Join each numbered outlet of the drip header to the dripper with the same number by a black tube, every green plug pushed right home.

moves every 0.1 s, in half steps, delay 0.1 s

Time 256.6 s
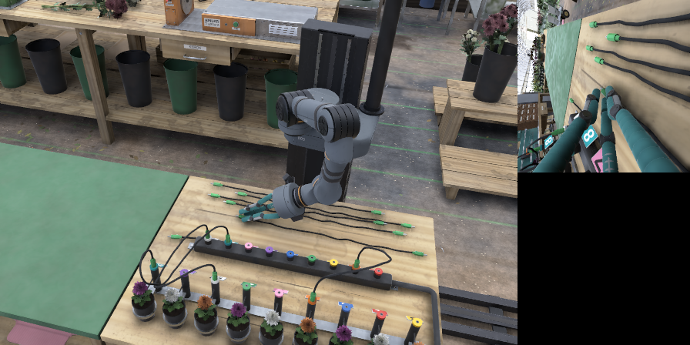C539 R498758513421557521550541576015e557657495

R495474488498498487500
R495458484494502479500
R495450482489502474500
R496452480489504469500
R495456482489504467500
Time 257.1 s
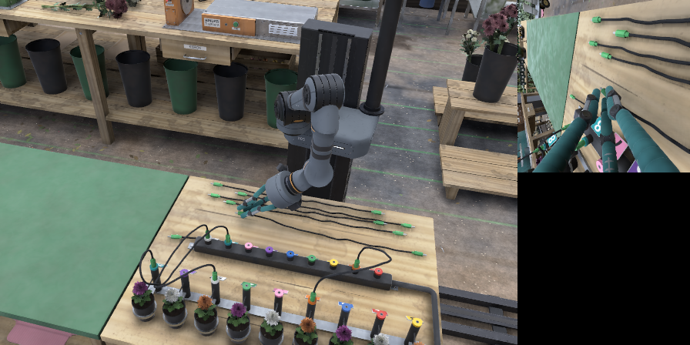C539 R497749509433572517557536574015e546640504

R497464482489506467500
R498470487487508467500
R500474487487508469500
R500476487487508469500
R502478486485508468500
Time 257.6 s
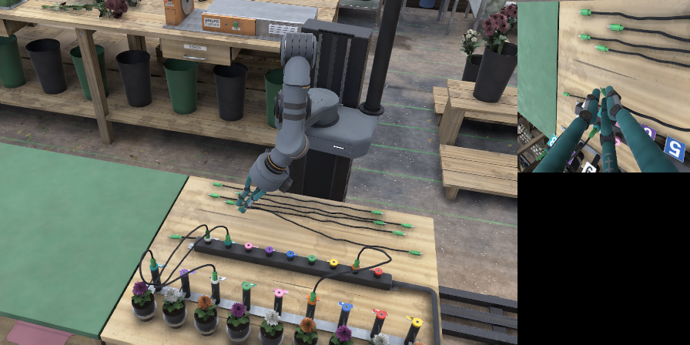C539 R496739505461592510572523565015e528620527

R501480484485508468500
R501482484485510468500
R502482482485512468500
R502482482483512467500
R504484480482514469500
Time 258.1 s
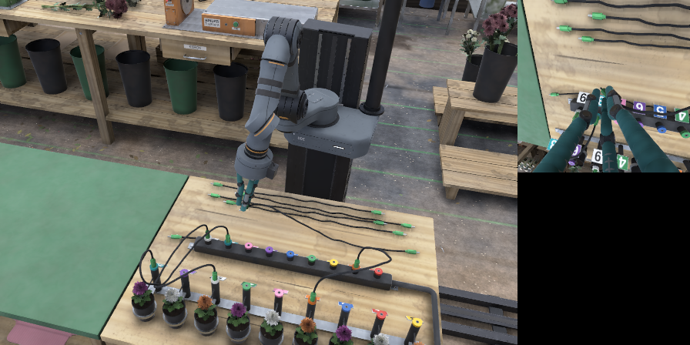C539 R496734500487599499582512556015e521617538

R504486480482514469500
R507486477484516472500
R506488475484518472500
R506490475483520474500
R506490475481522473500
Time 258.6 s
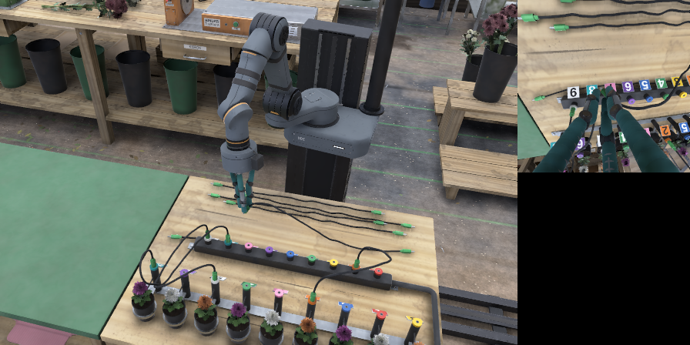C539 R497730494511598483591497542015e512618545

R506492473482522476500
R507494471482524478500
R508496469483526480500
R508498467484530483500
R509500465486530485500
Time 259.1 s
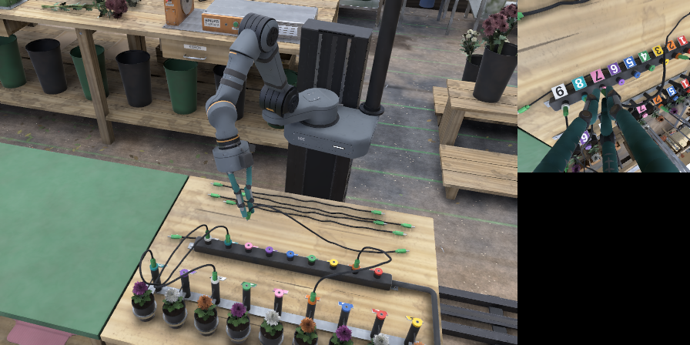C539 R498728486524590464596484522015e505619547

R507506464485530487500
R505512464487532488500
R504524468490528491500
R502536473494522494500
R501534484497514497500
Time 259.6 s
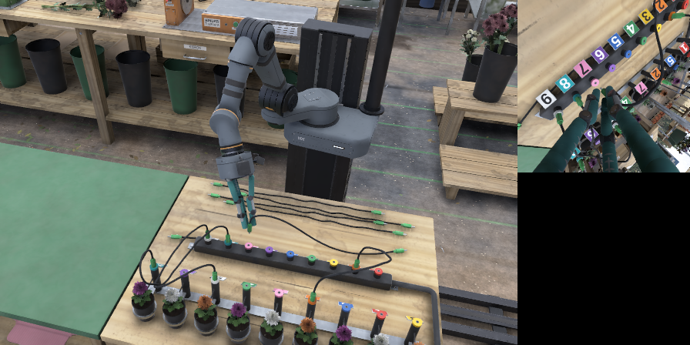C539 R499733476521583448597474497015e502623543

R500526492
R501514498500502500500
hold
R500500500
hold
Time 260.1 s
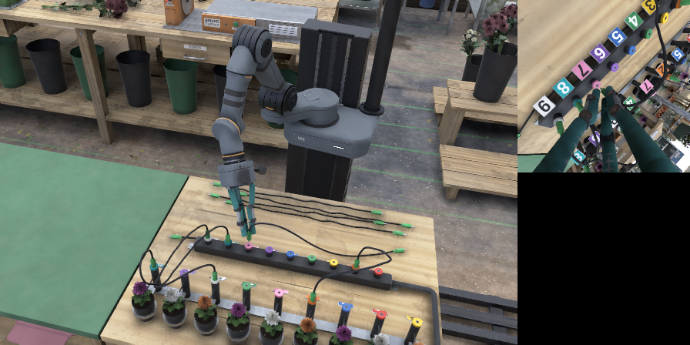C539 R499736475519583447596474494015e501625541

hold
R498506499498500499500e494508505
R498512499
R498514499
R500512500
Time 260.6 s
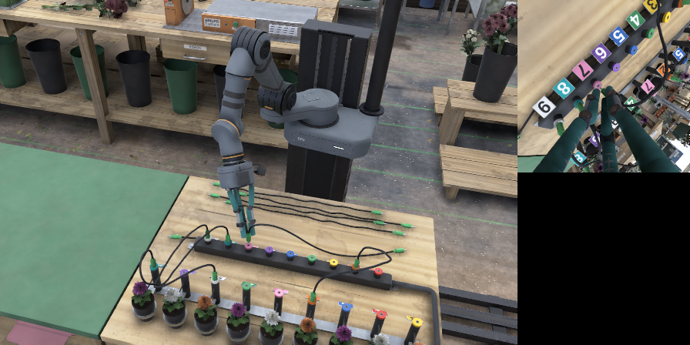C539 R499738475519582446596473494015e500626541

R500512500
R500512500
R500514500
R500516500504502501500
R499522502506500502500
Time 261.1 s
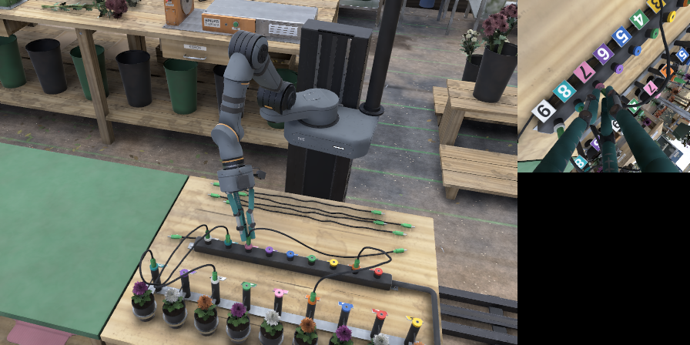C539 R499741475520582446596473494015e498628539

R501530503506500500500
R501534503508500500500
R501540503
R501540503511498504500
R501536503
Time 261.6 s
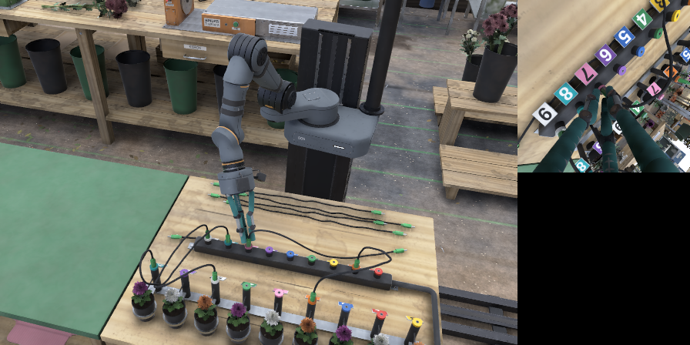C539 R499743475519582447596473493015e497630537

hold
R501534503
R500524500508500502500
R500512500504500501500
R500502500500500500500
